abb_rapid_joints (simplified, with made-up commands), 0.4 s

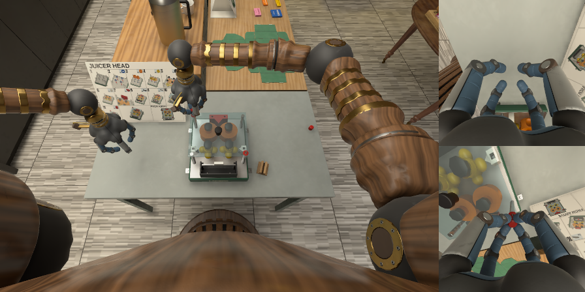R joints 11 75 -96 92 75 -84 58, 613 118 191, 0 -1 -100, 91 41 0, 14, tips 0 -15 178, 17 0 178, 0 19 179, -17 1 179. L joints 71 98 -131 122 73 -52 -81, 478 419 129, 0 0 -100, 71 70 0, 42, tips 0 31 178, 31 0 179, 0 -31 179, -31 0 179. Torso joints 468. Base. Head 0 64. Camera 99 3 891, 44 0 -90, 0 -100 0
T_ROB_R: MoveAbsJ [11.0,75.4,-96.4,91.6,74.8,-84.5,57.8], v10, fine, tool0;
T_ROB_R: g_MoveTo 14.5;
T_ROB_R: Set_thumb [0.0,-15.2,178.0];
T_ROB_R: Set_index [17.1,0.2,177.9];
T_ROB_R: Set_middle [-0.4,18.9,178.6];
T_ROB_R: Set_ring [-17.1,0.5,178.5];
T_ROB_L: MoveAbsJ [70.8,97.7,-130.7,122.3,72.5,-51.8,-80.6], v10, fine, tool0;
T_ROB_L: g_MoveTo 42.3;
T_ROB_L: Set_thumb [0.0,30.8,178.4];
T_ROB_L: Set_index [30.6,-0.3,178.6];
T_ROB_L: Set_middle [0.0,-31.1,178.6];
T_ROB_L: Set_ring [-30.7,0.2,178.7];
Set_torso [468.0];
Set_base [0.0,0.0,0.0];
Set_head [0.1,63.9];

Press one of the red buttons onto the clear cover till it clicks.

T_ROB_R: MoveAbsJ [10.5,75.6,-97.3,92.6,72.6,-84.6,59.6], v10, fine, tool0;
T_ROB_R: g_MoveTo 0.2;
T_ROB_R: Set_thumb [0.0,11.8,159.2];
T_ROB_R: Set_index [-19.9,1.6,149.0];
T_ROB_R: Set_middle [0.0,-21.9,147.5];
T_ROB_R: Set_ring [22.7,0.3,147.4];
T_ROB_L: Set_thumb [0.0,30.0,178.4];
T_ROB_L: Set_index [30.2,-0.3,178.6];
T_ROB_L: Set_middle [0.0,-31.2,178.6];
T_ROB_L: Set_ring [-30.5,0.3,178.7];
Set_base [0.1,0.0,0.0];
